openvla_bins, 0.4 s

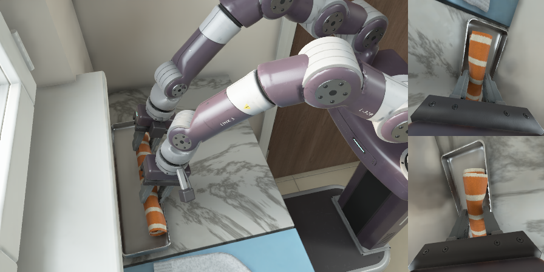R -157 23 901, -39 66 64, 89 9 46, 34. L -121 139 804, -39 67 63, -88 -8 -46, 33. Base. Camera 771, 0 -64 -77

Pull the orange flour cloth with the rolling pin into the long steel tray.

111 142 143 132 140 118 64 112 142 144 131 141 118 63 128 128 128
